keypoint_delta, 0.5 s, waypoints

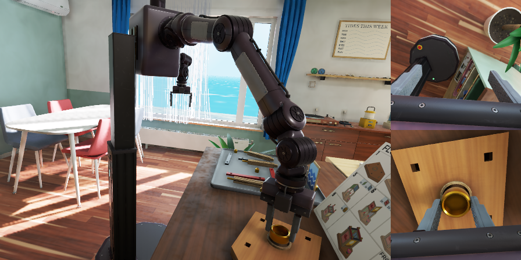R 237 363 471, 0 100 0, 80 0 -59, 47. L -82 205 1433, 0 100 0, 99 0 13, 110. Base. Camera 422, 2 25 97, 100 -7 0

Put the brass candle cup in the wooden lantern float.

R500510500512500491488500509 L500501500500499499500499499 B500500500
